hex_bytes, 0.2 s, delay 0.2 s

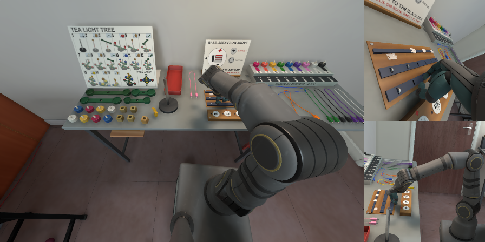R 199 454 419, 1 100 -4, 90 1 44, 4, tips 15 28 91, 15 51 92, 5 36 62. Base. Camera 479, 0 83 56, 100 0 0

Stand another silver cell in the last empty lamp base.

8797E98057ED800980F45800800800800800800800800800800800800
